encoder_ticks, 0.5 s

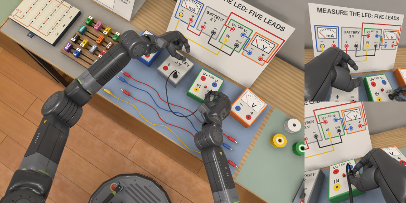R joints 58 5 -74 63 7 -43 116, 647 91 889, 33 63 -70, 91 -40 7, 0, tips 16 36 123, 16 57 125, 6 45 62, -10 43 56, -22 42 51. L joints 52 35 -32 64 68 -49 33, 678 254 974, 18 -68 -71, -97 -26 0, 10, tips 16 -29 125, 16 -64 126, 6 -44 74, -10 -41 65, -22 -39 59. Torso joints 340. Base. Camera 287 53 1873, 19 18 -96, 66 -75 -1
2703,2108,1209,2760,2126,1562,3368,0,16,36,123,16,57,125,6,45,62,-10,43,56,-22,42,51,2636,2441,1679,2777,2824,1492,2427,10,16,-29,125,16,-64,126,6,-44,74,-10,-41,65,-22,-39,59,340,0,0,2048

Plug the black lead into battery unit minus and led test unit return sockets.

2693,2103,1211,2742,2109,1579,3375,0,22,67,108,22,28,111,6,45,62,-10,43,56,-21,41,51,2636,2440,1679,2777,2825,1492,2427,10,15,-28,124,16,-64,126,6,-44,73,-10,-41,65,-21,-39,59,340,0,0,2048
